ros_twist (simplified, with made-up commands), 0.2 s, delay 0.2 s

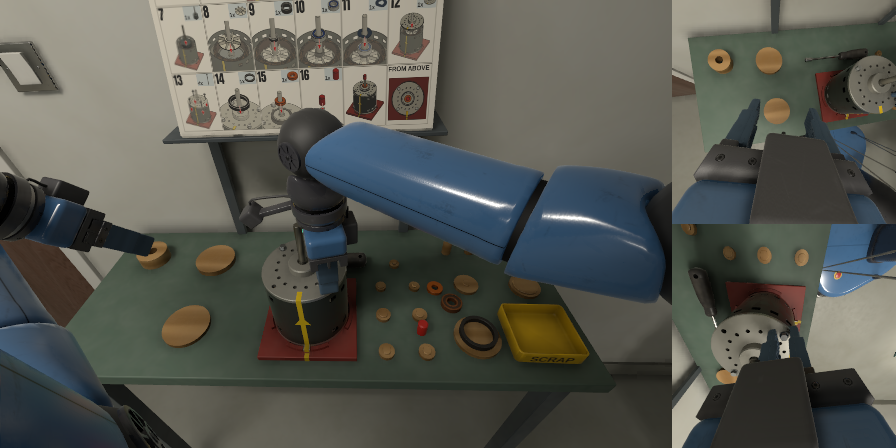R 425 157 943, 0 0 -100, -99 -15 0, 18. L 454 445 1026, 53 -22 -82, -39 -92 0, 66. Base. Camera 106 140 1314, 77 -1 -64, -5 -100 -5

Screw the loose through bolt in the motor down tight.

right_twist: {linear: {x: 0.000, y: -0.004, z: -0.002}, angular: {x: 0.00, y: 0.00, z: 2.19}}
right_gripper: {position: 0.018}
left_twist: {linear: {x: 0.000, y: 0.000, z: 0.000}, angular: {x: 0.00, y: 0.00, z: 0.00}}
left_gripper: {position: 0.066}
cmd_vel: {linear: {x: 0.000, y: 0.000}, angular: {z: 0.00}}
